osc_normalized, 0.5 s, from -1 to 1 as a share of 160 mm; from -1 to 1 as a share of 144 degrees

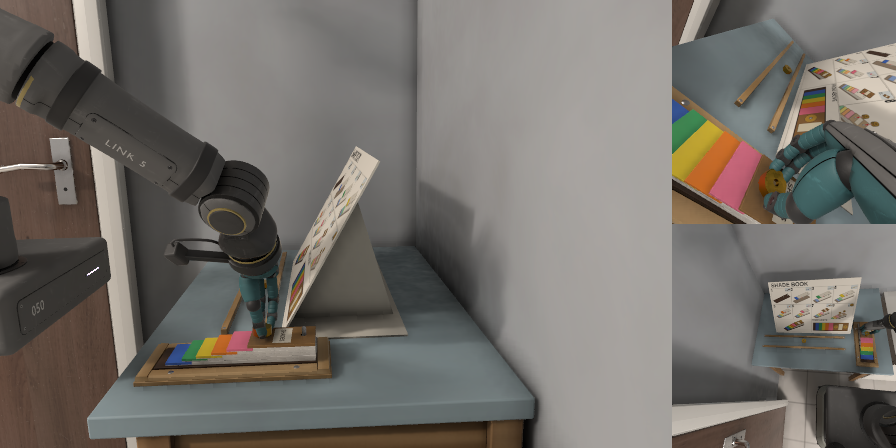R 450 -15 835, 0 0 -100, 18 98 0, 16, tips 8 24 104, 20 53 105, 5 52 105. Base. Camera 533 -649 1101, 3 98 -20, 100 -4 -3

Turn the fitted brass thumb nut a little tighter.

[0.001, 0.002, 0.002, 0.000, 0.000, -0.055, 0.98, 0.008, 0.002, -0.001, 0.001, -0.006, -0.001, 0.000, 0.000, 0.000, 0.000, 0.000, 0.000]
